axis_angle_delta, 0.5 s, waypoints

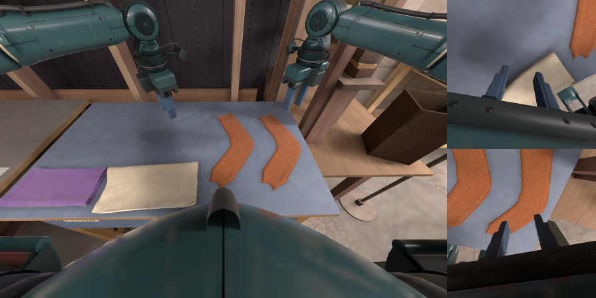R 525 -223 970, -1 -2 -100, 51 -86 1, 42. L 488 168 972, -1 1 -100, -77 -64 0, 42. Base. Head 0 50. Camera 106 0 1243, 64 0 -77, 0 -100 0

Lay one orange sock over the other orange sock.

right position: 0.0 0.0 0.0
left position: 0.0 0.0 0.0
base: 0.0 -0.9 0.0
